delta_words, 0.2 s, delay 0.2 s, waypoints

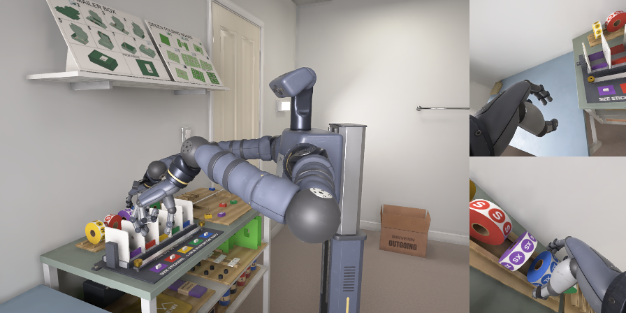R -399 429 1261, 1 98 19, -89 -8 44, 87, tips 15 -4 124, 24 98 125, 6 98 125, -10 40 66, -21 39 59. L -195 299 735, 0 100 0, 100 0 2, 38, tips 15 -20 124, 24 -73 125, 6 -73 125, -10 -40 66, -22 -39 59. Base. Camera 492, 0 16 99, 100 0 0

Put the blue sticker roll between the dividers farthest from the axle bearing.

R right 0 tipleft 1 close 17t500510500i500491500m500491500r500500500l500500500 L away 1 tipaway 0 open 1t500501500i500500500m500500500r500500500l501500499 B500500500
